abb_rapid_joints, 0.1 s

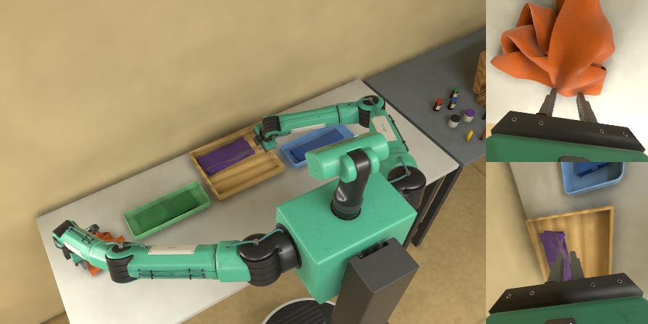R joints 82 27 -97 92 -122 70 -22, 689 -87 148, 42 2 -91, -91 -6 -42, 14. L joints 71 58 -104 37 108 -64 -111, 588 736 20, 0 0 -100, -100 -4 0, 40. Torso joints 754. Base. Camera -426 536 1566, 58 -28 -77, -46 -89 -2
T_ROB_R: MoveAbsJ [81.6,27.4,-96.7,92.0,-121.6,69.6,-21.6], vmax, fine, tool0;
T_ROB_R: g_MoveTo 14.0;
T_ROB_L: MoveAbsJ [71.3,58.1,-103.9,37.1,108.5,-64.3,-111.4], vmax, fine, tool0;
T_ROB_L: g_MoveTo 39.8;
Set_torso [753.6];
Set_base [0.0,0.0,0.0];

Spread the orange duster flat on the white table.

T_ROB_L: MoveAbsJ [71.3,58.0,-103.8,36.9,108.5,-64.5,-111.6], vmax, fine, tool0;
T_ROB_L: g_MoveTo 35.3;
Set_base [0.1,0.1,0.0];
